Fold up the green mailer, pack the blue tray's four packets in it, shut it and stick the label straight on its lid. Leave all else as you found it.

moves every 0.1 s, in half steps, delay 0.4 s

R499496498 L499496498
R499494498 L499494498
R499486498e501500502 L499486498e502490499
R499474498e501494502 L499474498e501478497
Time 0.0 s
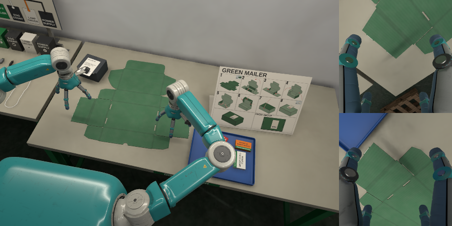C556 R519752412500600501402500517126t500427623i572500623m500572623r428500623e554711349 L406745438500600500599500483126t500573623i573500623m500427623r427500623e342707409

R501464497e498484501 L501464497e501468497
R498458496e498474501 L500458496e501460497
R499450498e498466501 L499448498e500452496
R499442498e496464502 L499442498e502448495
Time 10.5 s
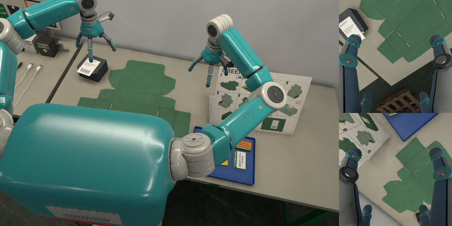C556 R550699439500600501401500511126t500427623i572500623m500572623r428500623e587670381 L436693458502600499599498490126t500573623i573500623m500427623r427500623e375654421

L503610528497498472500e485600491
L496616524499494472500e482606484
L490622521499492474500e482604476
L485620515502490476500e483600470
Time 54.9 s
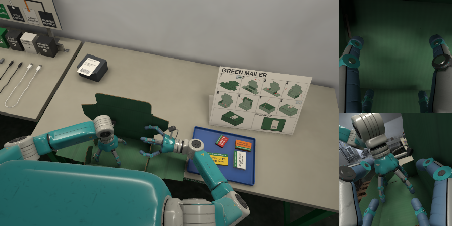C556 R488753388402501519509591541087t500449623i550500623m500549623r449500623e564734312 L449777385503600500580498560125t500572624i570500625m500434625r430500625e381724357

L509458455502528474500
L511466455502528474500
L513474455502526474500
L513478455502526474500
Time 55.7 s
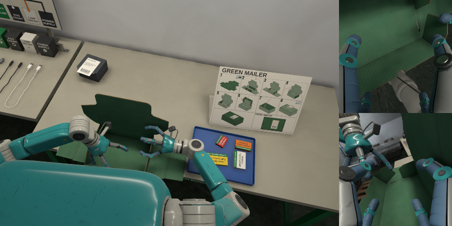C556 R488753388402501519509591542088t500449623i550500623m500551624r449500623e564734312 L452756369540591495589462524126t500573623i573500623m500427623r428500623e365726353

Rm500510497 L509504463504526474500
L510508467504528474500
L510510475502528474500
L511510481502526474500
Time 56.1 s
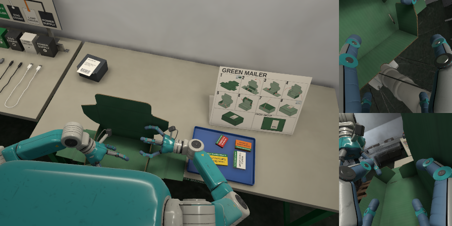C556 R488753388402501519509591542089t500449623i550500623m500551624r449500623e564734312 L456754359555582487583445505126t500573623i573500623m500427623r428500623e360729347

L511510487502526474500e501512482
L514510495504526474500
Rm500511498 L515508509503518482500
L512502525501508492500
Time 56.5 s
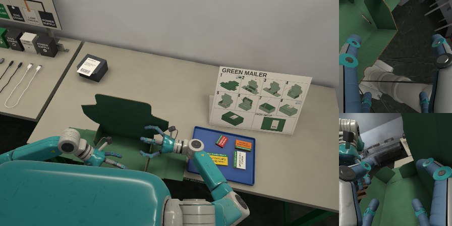C556 R488753388402501519509590542088t500449623i550500623m500550623r449500623e564734312 L458756352567570476570429488126t500573623i573500623m500427623r428500623e356731342

L508498533
L506496534
R501514492506500500500m500511498 L506498534
R501518486518500497500 L506498534
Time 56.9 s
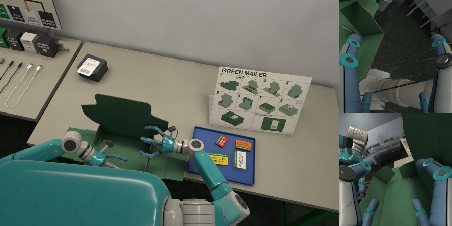C556 R488753388402501519509590542088t500449623i550500623m500550623r449500623e564734312 L461758352574558465553419475126t500573623i573500623m500427623r428500623e358733341

R499520482524500496500 L506498524
R499522482526500496500 L503498512
R499526484524502496500
R499530486520502499500
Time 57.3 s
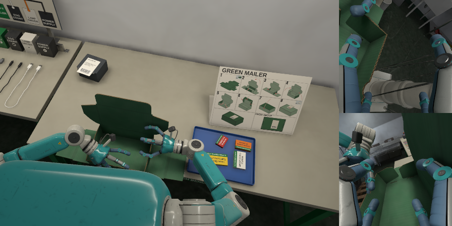C556 R488753387402501518509589544088t500449623i550500623m500551623r449500623e564734312 L462758358573558465552418475126t500573623i573500623m500428623r428500623e360732344

R501528490512500499500m500512499
R502524494m500513498
Rm500514498
L500498500
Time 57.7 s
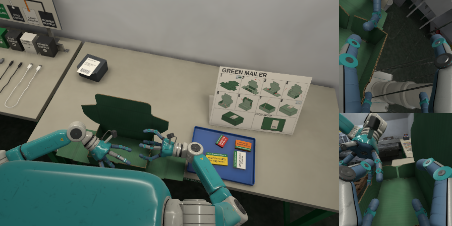C556 R487755384402501519512577562087t500449623i550500623m500550623r449500623e563736308 L463758361574558465552419475126t500573623i573500623m500428623r428500623e361731346

Rr496500499 Lt500498500i498500500m500502500r502500500
Rm500514497r495500499 L491494493t500494500i495500500m500505500r505500500
Rr494500499 L479490481i495500500m500505500r505500500
Rm500515497 L459496481t500495500i496500500m500504500r504500500
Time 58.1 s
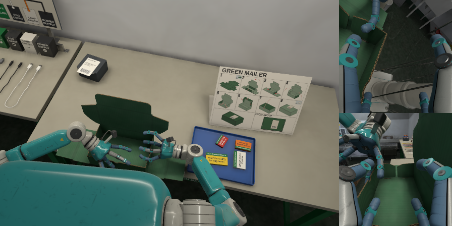C556 R487756383402501519514572568087t500449623i550500623m500549624r452500624e562737307 L463758361574558465552419475126t500573623i573500623m500427623r428500623e361731346

Rr493500499 L441502490t500496501i496500500m500504500r504500500
Rr492500499 L424510501i496500500m500504500r504500500
Rm500515496 L410516508t500497500
Rr492500499 L405520511506500496500t500496501i492500502m500508502r508500502
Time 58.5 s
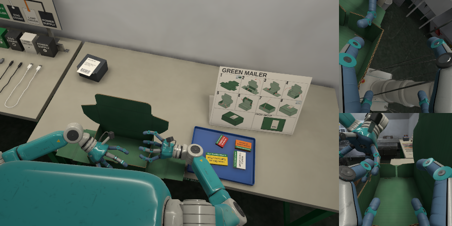C556 R487756383402501519514572568087t500449623i550500623m500550624r452500623e562737307 L460757358574558465552419475121t500567623i568500623m500432623r433500623e359731344

Rr492500499 L401520513513500489500t500502500i500500499m500500499r500500499
Rm500516496r491500499 L401520515517500487500t500497501i493500501m500507501r507500501
L401522517519500489500t500486501i478500500m500522500r522500500e450488439
R502522496m500516496 L403524519519500489500t500499499i502500499m500498499r497500499
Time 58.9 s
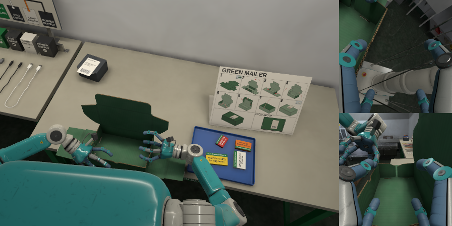C556 R487756384402501519514572568087t500449623i550500623m500549624r451500623e562737307 L440760359574558466551418473112t500563624i563500624m500438624r438500624e342728335

Rr491500498 L403524521519500487500
L403526523517500487500
L403528521517500489500i507500499m500493499
L405528523517500491500
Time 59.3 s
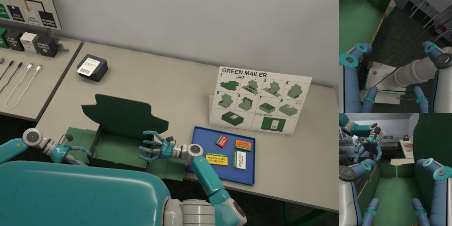C556 R487756383402501519514572568088t500449623i550500623m500550623r450500624e562737307 L418765362579555474544418462090t500555625i549500625m500451625r451500625e330725323

Rr491500498 L407530523517500491500r499500500
L408532525513500491500
Rm500516497 L410534526508500495500
Rr490500498 L414532528504502498500
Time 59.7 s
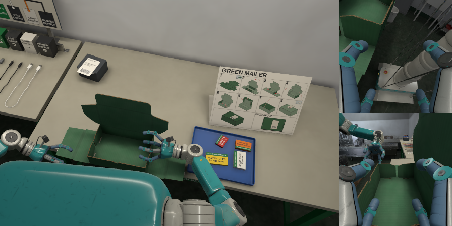C556 R487756383402501519514572568088t500449623i550500623m500551623r450500623e562737307 L400770366584551480537420453111t500562623i562500623m500438623r438500623e326723316

L422530526
L449544520500500498500
L483566511498500494500
Rm500514496 L506574504497500492500
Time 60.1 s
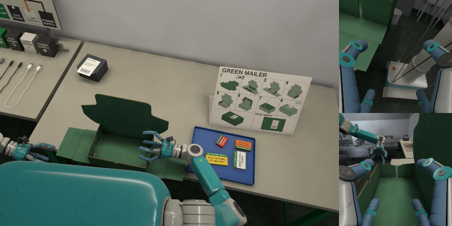C556 R487756383402501518514572568089t500449623i550500623m500551623r450500623e562737307 L379777372586548484533422446111t500562623i563500623m500438623r437500623e325722315

L514570503500500494500
Rm500513497 L530548498500500496500
Rr490500498 L550522494
Rm500514497 L553500490
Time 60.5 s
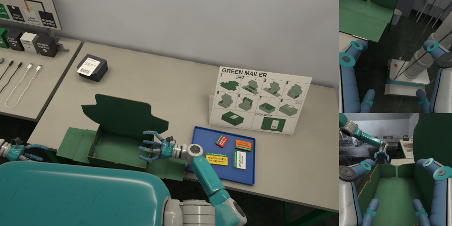C556 R487756383402501519514572568089t500449623i550500623m500552623r450500623e562737307 L371788375588544483529421447111t500562623i563500623m500437623r437500623e331725323

L548486493500500500500
L530466496502500498500
L516444501502502496500
L510434501505504492500
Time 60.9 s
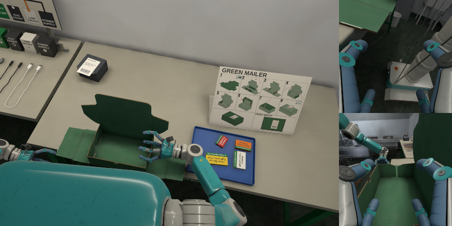C556 R487756383402501519514572568089t500449623i550500623m500551623r450500623e562737307 L380797374590541483527420447111t500562623i563500623m500437623r437500623e339731326

Rm500513497 L514434503509504489500
L524438502513506487500
L532442504517506485500
L537446507519514487500
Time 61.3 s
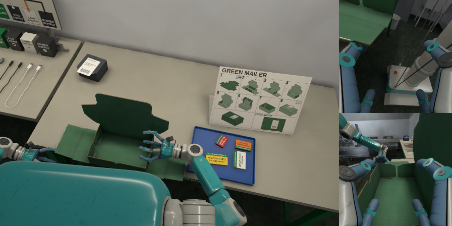C556 R487756383402501518513572568089t500449623i550500623m500551623r449500623e562737307 L385788373590539483525420445111t500562623i562500623m500437623r437500623e336730322

Rr491500499 L539452515518526493500
L542462533514524495500i502500500
Rr492500499 L544474551510512497500
L542480561508506497500
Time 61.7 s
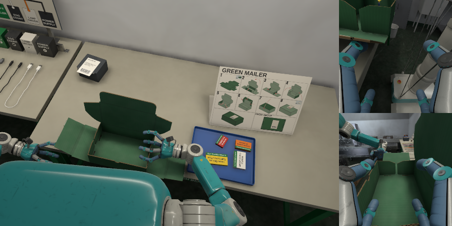C556 R487756384402501519514572568088t500449623i550500623m500551623r448500623e562737307 L390776374593532483514424436111t500562623i562500623m500437623r437500623e332728318

L543482565506502500500i503500499
Rr492500498 L548486557504498500500
L555488540502494500500i503500499
L560486526500490500500
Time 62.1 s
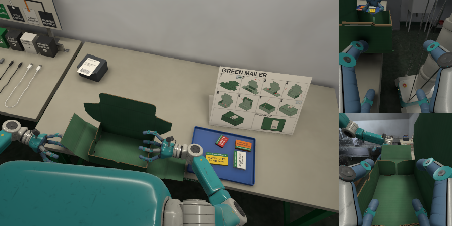C556 R487756384402501519514572568088t500449623i550500623m500551623r448500623e562737307 L399769381591531473503431428112t500563623i562500624m500437623r437500623e337728328

Rr492500499 L563486518500488500500
L563488514503488508500
L563490510503492518500
L559492506504496526500
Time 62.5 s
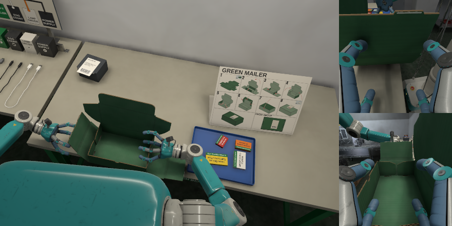C556 R487756384402501518513572568088t500449623i550500623m500551623r449500623e562737307 L409766392592531476504433426112t500563623i563500623m500437623r437500623e344728338

Rr493500498 L550494504506500530500
L540498505506500534500i499500500
L532506504507498538500
L526508502507498538500
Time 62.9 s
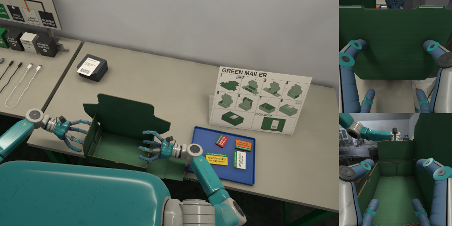C556 R487756384402501518513572568088t500449623i550500623m500551623r448500624e562737307 L423764394590539483514435426112t500563623i564500623m500437623r437500623e347729339

L522510500507500538500e510480531
L518512501507500540500t500499501e514482531
L516512501507500540500
L512508501506500530500
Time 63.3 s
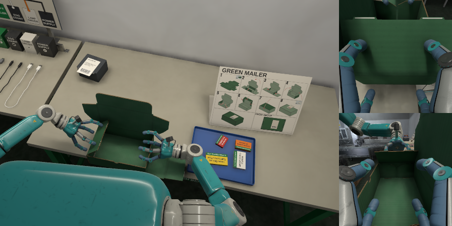C556 R487756384402501518513572568088t500449623i550500623m500551623r449500623e562737307 L430765395578561486530444423112t500563623i563500623m500437623r437500623e347725344

hold
Lt500498500
Rr493500499
Rm500513498 Lt500497500i497500500m500502500r502500500
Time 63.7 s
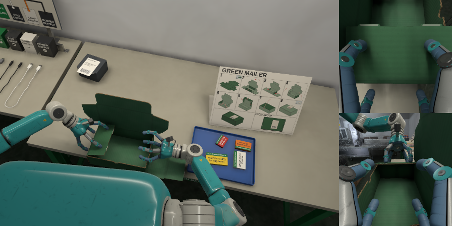C556 R487756384402501518513572568088t500449623i550500623m500551623r449500623e562737307 L433767395559580489543458420113t500564623i563500623m500437623r437500623e350720351

L502508502501500512500t500494500i494500500m500505500r505500500
L504516504504500528500i494500500r505500500
L504522504507500538500i493500501m500505500r505500500
L500522504509500541500i493500501m500505500r506500500
Rm500513497 L500520502509500541500t500497500i493500501m500505500r506500500
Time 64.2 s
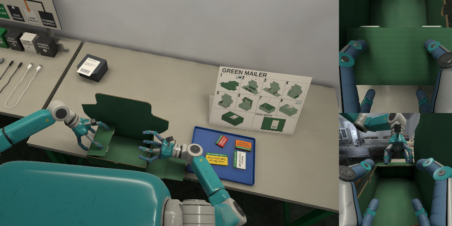C556 R487756384402501518513572568088t500449623i550500623m500551623r449500623e562737307 L433767395556582490544460420112t500564623i563500623m500438623r437500623e351719353

L500520502507500540500t500496500m500505500r506500500
L500520500507500538500t500496500i494500500m500505500r506500500
Rr494500499 L496520500507500536500i499500500m500505500r506500500
L496516500504500528500t500502500m500505500r506500500
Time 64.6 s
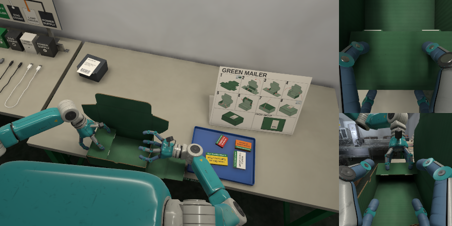C556 R487756384402501518513572568088t500449623i550500623m500551624r449500623e562737307 L434772396532595495552478418102t500559623i558500623m500444623r444500623e358715360

L494510502503498520500m500505500r505500500
L492506503503498512500m500505500r505500500
L494504502m500505500r505500500
L496502502m500505500r505500500
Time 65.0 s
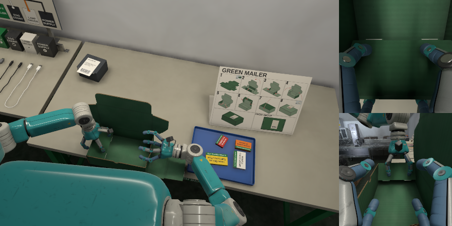C556 R487756384402501518513572568088t500449623i550500623m500551624r449500623e562737307 L433776396509600499555494417093t500556623i555500623m500449623r450500623e365713364

L496502502m500505500r505500500
Rm500513496 L496502502m500505500r505500500
L496504502m500505500r505500500
Lm500505500r505500500
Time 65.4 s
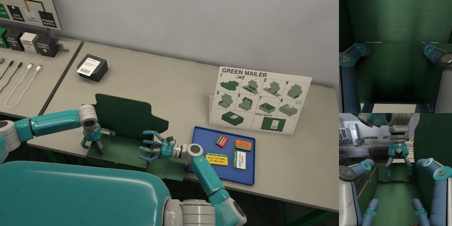C556 R487756384402501518513572568088t500449623i550500623m500551624r449500623e562737307 L432777396500600501556501417091t500559623i556500622m500455623r456500623e368713365

Lm500505500r505500500
Rr494500498 Lm500505500r505500500
Rm500515497 Lm500505500r505500500
Lm500505500r505500500
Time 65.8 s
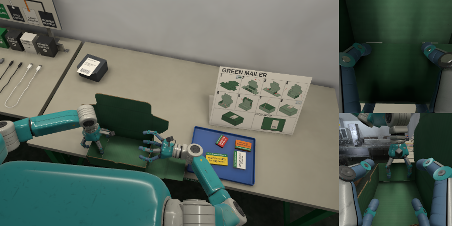C556 R487756384402501518513572568087t500449623i550500623m500550623r449500623e562737307 L431778397500600501556501417085t500559623i556500622m500460623r461500623e368713365

Lm500505500r505500500
Rr493500499 Lm500505500r505500500
Rm500516497 Lm500505500r505500500
Lm500505500r505500500
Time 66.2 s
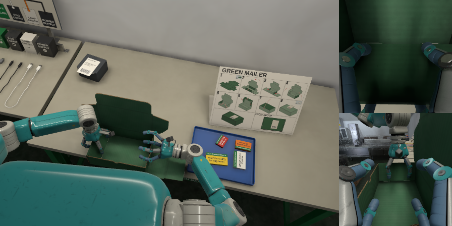C556 R487756384402501518513572568087t500449623i550500623m500550623r450500623e562737307 L431778397500600501556501417079t500559623i556500622m500466623r467500623e367713365

Lm500505500r505500500
Rr493500499 Lm500505500r505500500
Lm500505500r505500500
Rr492500500 Lm500505500r505500500
